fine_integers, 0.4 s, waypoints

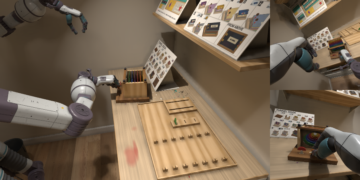R 744 212 75, 59 16 -79, 71 -57 42, 0, tips 22 47 152, 25 66 155, 9 55 79. L 588 393 461, 11 -1 -99, -99 11 -11, 30, tips 21 -33 153, 30 -83 155, 6 -83 155. Base. Camera 408 -855 746, 34 77 -54, 90 -44 -5
74428,21160,7455,24781,13650,9432,0,2155,4713,15231,2499,6586,15513,865,5536,7888,58801,39334,46139,-20381,22855,-1224,2964,2119,-3284,15342,2962,-8276,15504,576,-8302,15474,0,0,0

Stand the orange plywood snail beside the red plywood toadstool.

74723,20920,7269,25569,13741,8652,0,2287,5733,14899,2672,5525,15137,867,5541,7884,58794,39333,46149,-20379,22855,-1226,2981,2141,-3307,15348,2959,-8277,15502,578,-8304,15470,-7,5,0
